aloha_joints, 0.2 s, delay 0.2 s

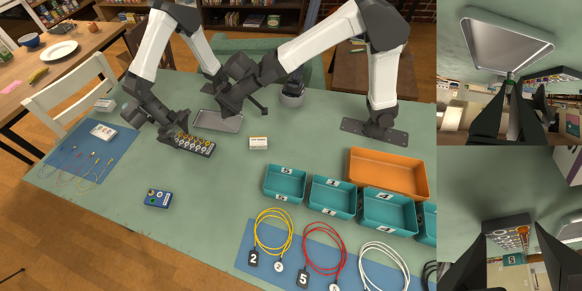R joints -11 20 108 64 56 -108, 373 -300 815, -5 59 -81, -100 -6 1, 75. L joints 69 23 103 7 88 -1, 239 -176 861, 24 -71 -67, 95 32 0, 11. Camera 688 133 1405, -47 -39 -79, -49 86 -13
[1.202, 0.393, 1.791, 0.117, 1.537, -0.025, 0.14, -0.199, 0.347, 1.880, 1.112, 0.971, -1.892, 0.99]

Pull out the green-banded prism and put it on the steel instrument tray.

[1.206, 0.402, 1.809, 0.091, 1.543, -0.020, 0.01, -0.199, 0.339, 1.859, 1.147, 0.971, -1.892, 0.99]
